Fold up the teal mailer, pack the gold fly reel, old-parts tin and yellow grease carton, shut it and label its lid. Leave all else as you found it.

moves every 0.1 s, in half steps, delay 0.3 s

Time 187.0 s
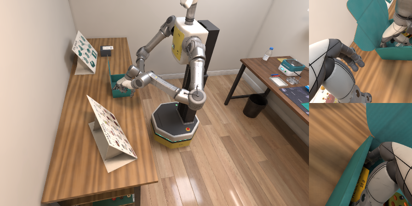C543 R445749542500600500403500477094t510497634i525610636m507606636r489545563e485705636 L464707492485599509584517448058t513486634i526412635m507413635r489457571e574670442

R502496504i500498500
R502494504i500498500
R501480502i500498500
R501460502i500498500
R503438503
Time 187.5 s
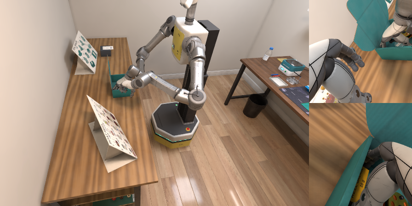C543 R445749542500600500403500477096t510495634i525609635m507606636r489544571e485705636 L464707492485599509584517448058t513486634i526412635m507413635r489457571e574670442

R508420503e479476491
R514410503e476474490
R519406505e479476487
R514428518502486506500e476478510 L497496508497508503500
R501462532507464512500 L490494517491520510500
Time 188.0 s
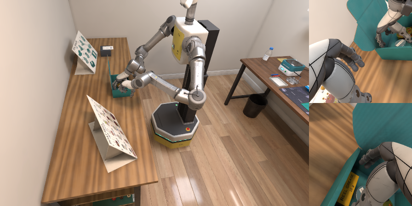C543 R446734542500600500403500477095t510496634i525607635m507606636r489544571e482702635 L464707492485599509584517448058t513486634i526412635m507413635r489457571e574669442

R491484545507450517500 L484494524489528515500
R487490551506446519500 L483494527489530515500
R487490551504446520500 L485494526492530516500
R489488550502448521500e484462602 L484492524493532518500
R487486551500448522500 L485496521493530518500
